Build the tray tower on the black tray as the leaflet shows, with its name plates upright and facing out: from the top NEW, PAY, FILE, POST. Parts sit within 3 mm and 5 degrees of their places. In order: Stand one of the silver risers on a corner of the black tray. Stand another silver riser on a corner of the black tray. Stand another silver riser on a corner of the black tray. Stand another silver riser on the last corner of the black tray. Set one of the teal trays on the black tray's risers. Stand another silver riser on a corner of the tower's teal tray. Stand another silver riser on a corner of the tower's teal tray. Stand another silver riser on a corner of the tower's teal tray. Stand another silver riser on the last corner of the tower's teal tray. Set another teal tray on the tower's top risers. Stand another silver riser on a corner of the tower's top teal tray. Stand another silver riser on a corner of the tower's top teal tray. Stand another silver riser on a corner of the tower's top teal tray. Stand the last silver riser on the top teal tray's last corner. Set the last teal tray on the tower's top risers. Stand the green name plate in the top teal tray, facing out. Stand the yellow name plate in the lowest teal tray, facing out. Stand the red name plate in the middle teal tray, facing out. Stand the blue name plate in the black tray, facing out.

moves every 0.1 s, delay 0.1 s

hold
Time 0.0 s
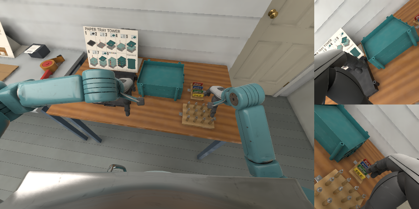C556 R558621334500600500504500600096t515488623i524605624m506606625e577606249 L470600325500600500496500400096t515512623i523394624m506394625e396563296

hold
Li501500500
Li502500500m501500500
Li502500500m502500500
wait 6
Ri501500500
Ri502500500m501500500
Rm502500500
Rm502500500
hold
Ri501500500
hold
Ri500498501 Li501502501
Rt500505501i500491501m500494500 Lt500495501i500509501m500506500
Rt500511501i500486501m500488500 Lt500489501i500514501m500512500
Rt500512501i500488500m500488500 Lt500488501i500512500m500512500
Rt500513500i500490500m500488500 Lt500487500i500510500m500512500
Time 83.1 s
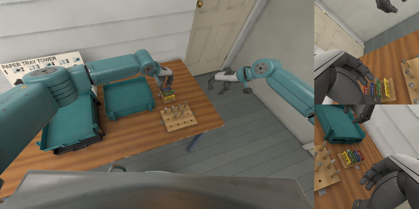C556 R572622354500600500428500570030t515524625i524569626m507569626e612570271 L508622362500600500429500430030t515476625i524431626m506430625e429562308

R528529481500486500500 L525530474500485500500
R523523485500488500500 L525530474500484500500
R517517489500492500500 L524532476500484500500
R511512492499495500500 L521534479501485501500
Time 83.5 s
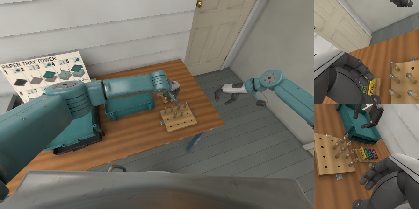C556 R584634347500600501416500554030t515524625i524569626m507569626e613572267 L518635351500600499446500416030t515476625i524431626m506430625e438572304

R506506497500497500500 L515539484501491501500
L508542491500497500500e521515486
L503539496e516511488
R499500500 L501532499e514509489
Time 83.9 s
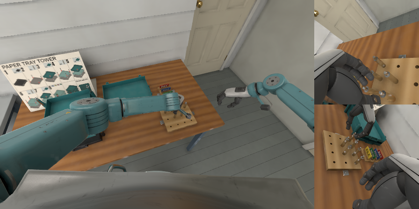C556 R587637345500600501413499550030t515524625i524569626m507569626e612573266 L524651344500600500458499409030t515476625i524431626m506430625e449581297

L500523499
L500515500
L500509500
hold
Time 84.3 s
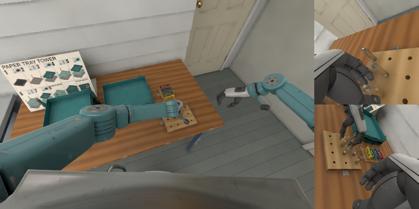C556 R587637345500600501413499550030t515524625i524569626m507569626e612573266 L525662344500600500458500409030t515476625i524431626m506430625e454584293

hold
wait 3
L499500501
hold
hold
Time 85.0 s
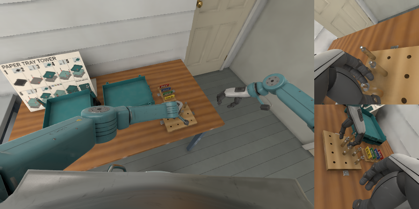C556 R587637345500600500413499550030t515524625i524569626m507569626e612573266 L525663344500600500458500409030t515476625i524431626m506430625e455584292

hold
Lt500493500i500506500m500505500
hold
Lt500494500i500506500m500505500
Lt500495500i500506500m500505500
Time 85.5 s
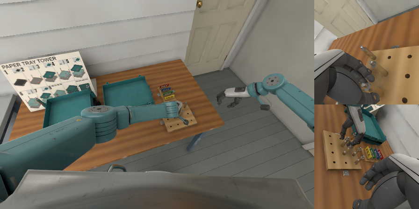C556 R587637345500600500413499550030t515524625i524569626m507569626e612573266 L525663344500600500458500409020t515470625i524436626m506435625e454584292

Lt500495500i500506500m500505500
Lt500495500i500507500m500505500
Lt500495500i499507500m500505500
Lt500499500i499502500m500506500
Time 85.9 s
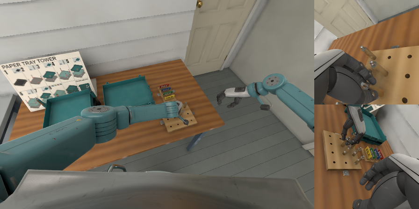C556 R587637345500600500413499550030t515524625i524569626m507569626e612573266 L525663344500600500458500409009t515466625i525443626m506440626e454584292

Lt501496499i499503499m500501499
hold
L500493500
L500481500
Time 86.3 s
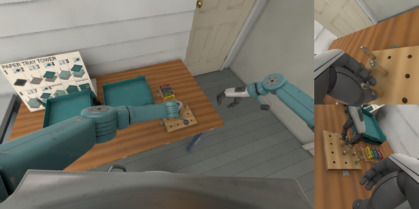C556 R587637344500600500413499550030t515524625i524569626m507569626e612573266 L524662344500600500458500409008t515466625i524444626m506441625e454584292

L499468500
L499456500e481485516
L493452500500501500500e476482518
L481456500500503500500
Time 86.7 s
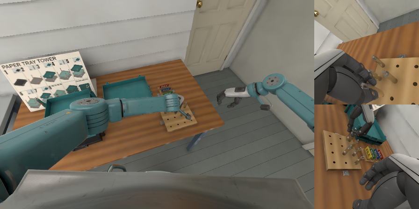C556 R587637345500600501413499550030t515524625i524569626m507569626e613573266 L524647344500600500458500409008t515465625i524444626m506441625e448580297

L467466500500505500500
R499500500 L456477501499507500500
R493501500 L450486500499509501500e446486502
R483502500 L448488500500510501500e446483498
